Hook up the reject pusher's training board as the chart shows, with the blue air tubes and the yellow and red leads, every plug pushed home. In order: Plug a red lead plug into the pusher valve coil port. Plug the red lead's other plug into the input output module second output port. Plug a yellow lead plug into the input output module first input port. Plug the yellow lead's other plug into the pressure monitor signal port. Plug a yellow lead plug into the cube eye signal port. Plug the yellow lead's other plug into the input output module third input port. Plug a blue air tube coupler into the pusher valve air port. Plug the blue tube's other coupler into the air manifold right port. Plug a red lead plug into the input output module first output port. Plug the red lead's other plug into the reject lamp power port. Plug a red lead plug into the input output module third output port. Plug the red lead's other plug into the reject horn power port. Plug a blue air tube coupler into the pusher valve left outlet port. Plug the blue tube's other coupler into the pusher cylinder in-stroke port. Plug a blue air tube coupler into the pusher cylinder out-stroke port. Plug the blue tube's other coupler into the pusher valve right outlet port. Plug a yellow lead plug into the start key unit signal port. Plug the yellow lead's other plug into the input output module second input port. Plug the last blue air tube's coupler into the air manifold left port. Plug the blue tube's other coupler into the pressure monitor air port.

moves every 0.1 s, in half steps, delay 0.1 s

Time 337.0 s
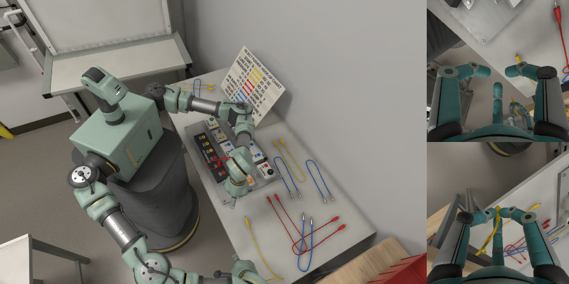C555 R522744277493594534556475579006t500489645i509505645m490506644e456683270 L521728339500600495596502527028t500522633i519489632m481489632e528681412

R484504491481490507500 L475488508508482501500
R491500497490494504500
R494498501
L496498503
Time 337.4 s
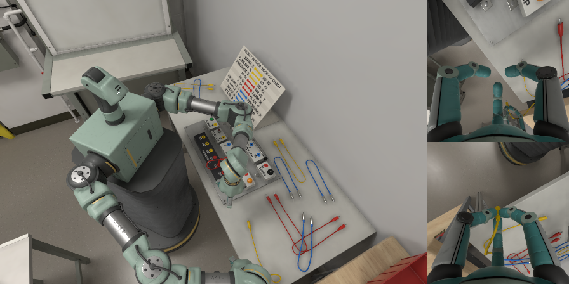C555 R520745275487596523552487585006t500489645i509505645m490506644e457681270 L517726341500600500593500538028t500522633i519489632m481489632e527679410

hold
hold
hold
hold
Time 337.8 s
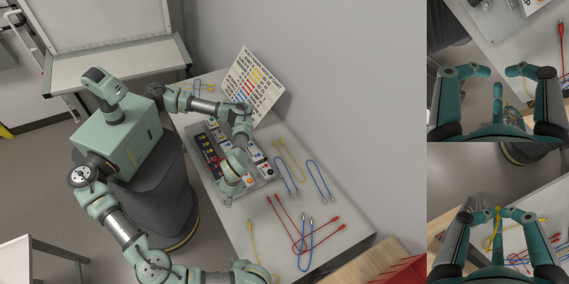C555 R520745275487596523551487585006t500489645i509505645m490506644e457681270 L517726341500600500593500538028t500522633i519489632m481489632e527679410

R499498504
hold
hold
R499498504
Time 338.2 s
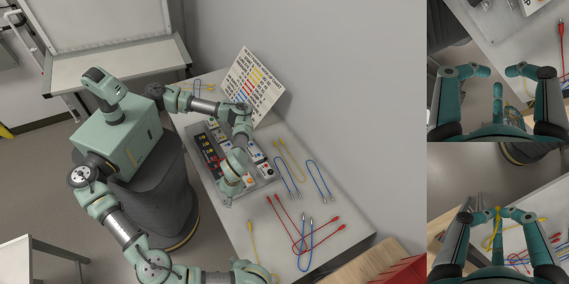C555 R520745275487596523551487585006t500489645i509505645m490506644e457681271 L517726341500600500593500537028t500522633i519489632m481489632e527679410

hold
Ri471482475m529484476
hold
hold
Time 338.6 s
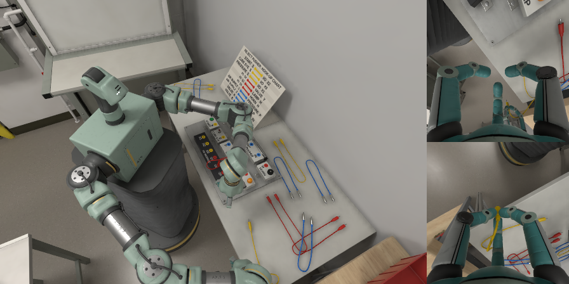C555 R520745275487596523551487585006t500489645i509505645m490506644e458681271 L517726341500600500593500537028t500522633i519489632m481489632e527679410

hold
R495496505 B501499501
R491496508 B502498502
R489498508500502500500 B503496502
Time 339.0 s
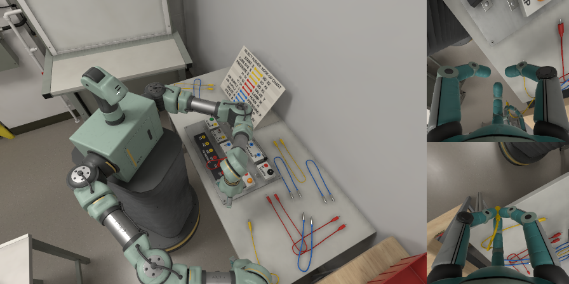C555 R520745275487596523551487585006t500489645i509505645m490506644e458681271 L517726341500600500593500538028t500522633i519489632m481489632e527679410

R485498509 B504495503
R484498511500502500500 B506494504
R482498513500502500500 B507494505
R480498516500502500500 B507493505
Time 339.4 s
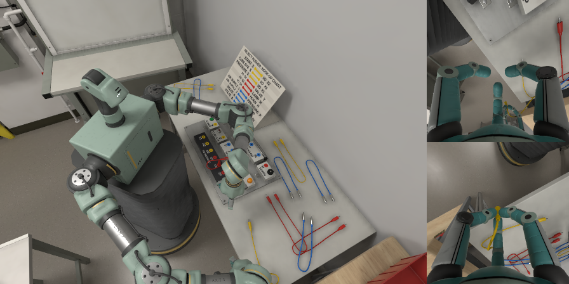C555 R520745275487596523551487585006t500489645i509505645m490506644e458681267 L518726339500600500592500539028t500522633i519489632m481489632e528679408

R477496518500504500500 B508492506
R473494519 B509491506
R473496519500504500500 B509490507
R471498519500504500500 B510489507
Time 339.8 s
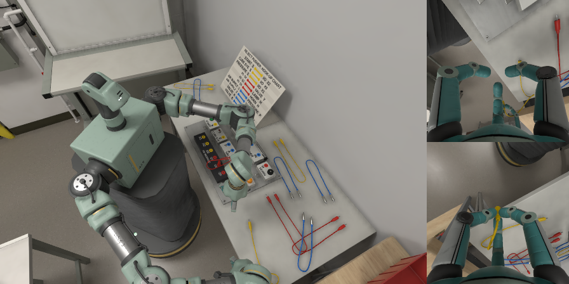C555 R521745275487597523551487585006t500489645i509505645m490506644e458682260 L521726336500600500592500540028t500522633i519489632m481489632e529679406

R470498523500504500500 B511489508
R468498524500504500500 B511489508
R468498526500504502500 B511488509
R466496526500504500500 B512487509
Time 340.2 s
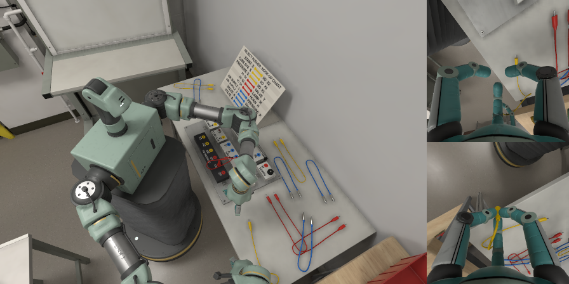C555 R521745275487597523551487585006t500489645i509505645m490506644e458683252 L524726333500600500591500542028t500522633i519489632m481489632e530679403

R466496526500504500500 B512487509
R466498524502506500500 B512488509
R466498524 B512488509
R466496526500506500500 B512487509
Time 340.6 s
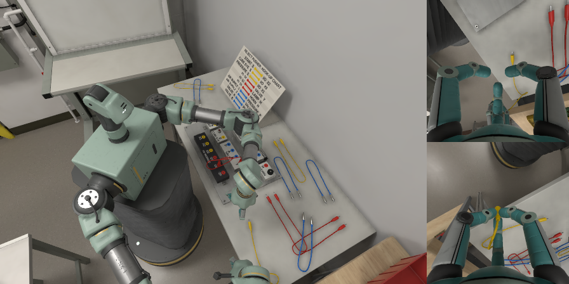C555 R520745275487596523551487585006t500489645i509505645m490506644e460684243 L528726329500600500590500545028t500522633i519489632m481489632e532679399

R466496526500504500500 B512487509
R466496524500504500500 B512488509
R468496524500504500500 B512488508
R470498525500504502500 B511488508
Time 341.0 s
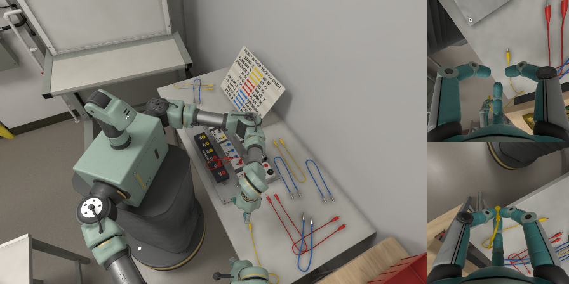C555 R520745274487596523551487585006t500489645i509505645m490506644e462685235 L532726325500600500588500547028t500522633i519489632m481489632e535679396

R470498523500504502500 B511489508
R469498521500504500500 B510490507
R473496521500504500500 B509490507
R475496520 B508491506
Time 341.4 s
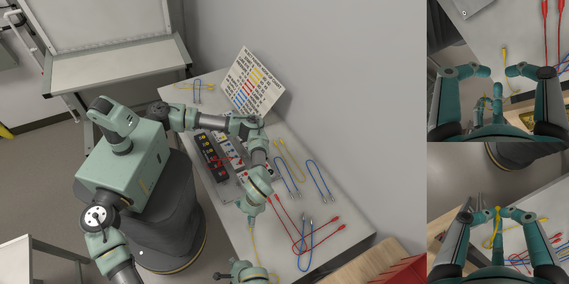C555 R520745274487596523552487585006t500489645i509505645m490506644e465686228 L535726322500600500587500549028t500522633i519489632m481489632e537679392

R477496518500504500500e493514497 B508492506
R478496516 B507493505
R482498515 B506493505
R484496513500502500500 B505494504
